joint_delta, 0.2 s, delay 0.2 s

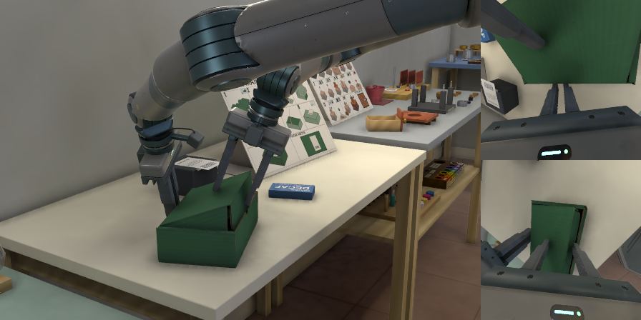R joints 70 12 -95 100 48 -81 -10, 602 53 886, 36 7 -93, -91 -18 -37, 61. L joints 76 23 -102 65 101 -51 48, 731 84 843, 7 -37 -93, -18 91 -38, 14. Torso joints 805. Base. Camera 130 1098 1278, 38 -88 -27, -92 -39 -2

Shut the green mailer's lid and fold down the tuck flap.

R504462534356694478363499 L500499501498502498498500 B500500500
